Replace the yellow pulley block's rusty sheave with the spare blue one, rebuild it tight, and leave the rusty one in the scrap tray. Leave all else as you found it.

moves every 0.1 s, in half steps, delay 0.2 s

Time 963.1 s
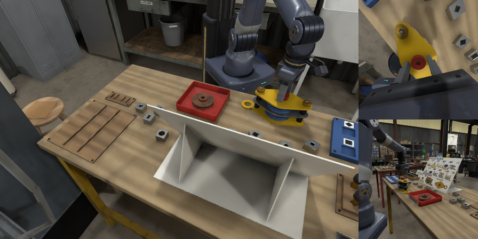C545 R584631401500600500442500419046e573537478

R500500500499380502500
R499500502500378500500
R499498502502380501500
R499498502502380501500
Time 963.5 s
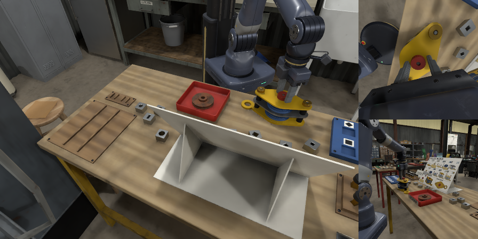C545 R584631401500600500528500404046e573537478

R500500500500380500500
R497500501500380500500
R499500502501378503500
R499498502501380503500
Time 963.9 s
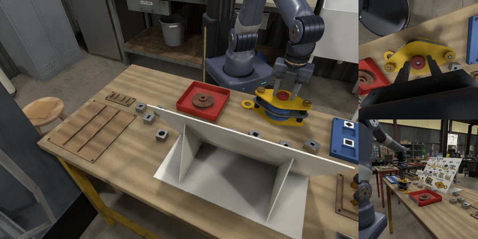C545 R584631401500600500592500461046e573537478

R500498500500380500500
R498500499500380500500
R500500500502380501500
R499500502502380501500
